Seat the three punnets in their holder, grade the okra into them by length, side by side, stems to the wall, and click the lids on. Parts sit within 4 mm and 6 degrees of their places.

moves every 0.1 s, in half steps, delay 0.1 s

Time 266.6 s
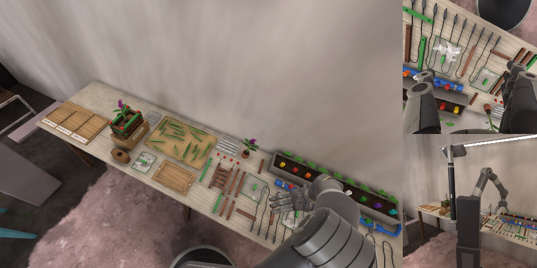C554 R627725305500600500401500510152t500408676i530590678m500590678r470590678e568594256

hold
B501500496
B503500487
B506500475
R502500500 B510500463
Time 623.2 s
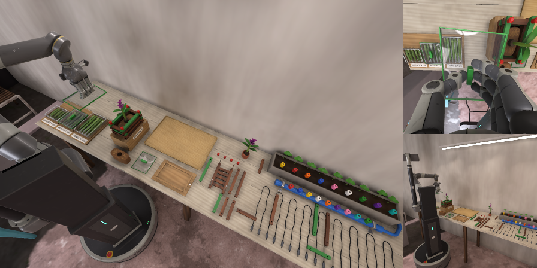C554 R342689451498600498588501453010t500483675i530511677m500516678r470514677e281617376

R444610518
R450612516502498500500
R452612516502498500500
R454614516t500504499r500497499e470560514
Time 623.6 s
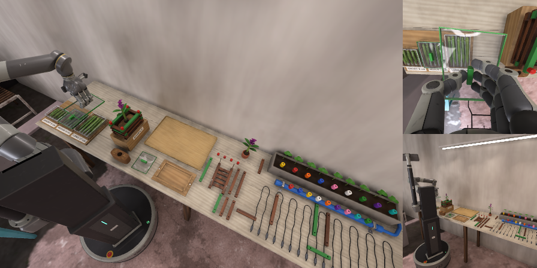C554 R330714455497600498589501454010t500483675i530511677m500516678r470514677e273629379

R456616516502498500500e472566516
R458616514e478564516
R462612514e482566518
R474600510
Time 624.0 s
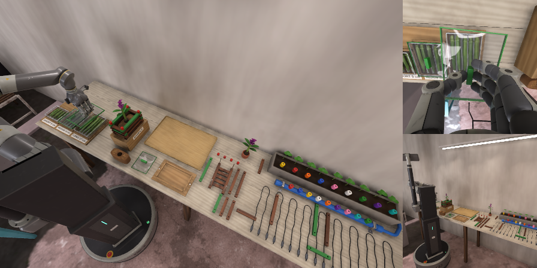C554 R319740458498600497590501455010t500483676i530511677m500516678r470514677e267643382

R484584506500498502500r500499499
R492558504
R498536502502500500500m500493497
R500518500
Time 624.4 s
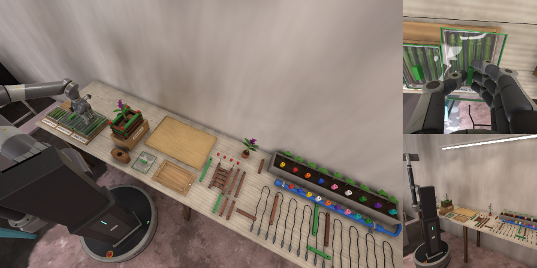C554 R315760460497600497590501456010t500483676i530511677m500516678r470514677e265654387

hold
R500498500
hold
hold
hold
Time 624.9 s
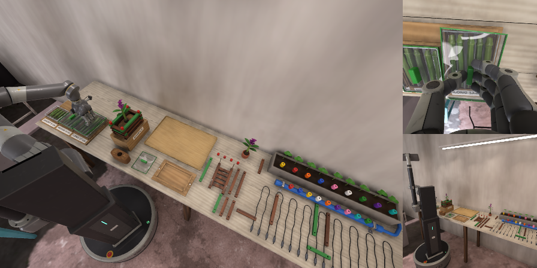C554 R315761460497600498590502456010t500483676i530511677m500516678r470514677e265655386

R502500500504496504500
R504502500506490506500
R504508500
R500512500
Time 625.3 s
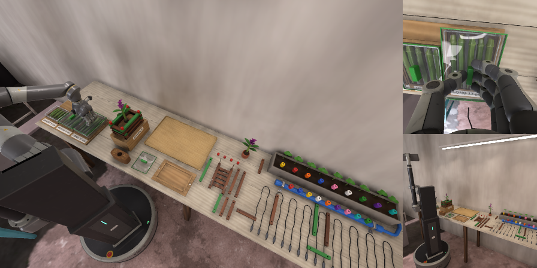C554 R316762460495600500592505460010t500483676i530511677m500516678r470514677e265654386

R494508500
R490502498
R492502496500500498500
R498506498500500496500
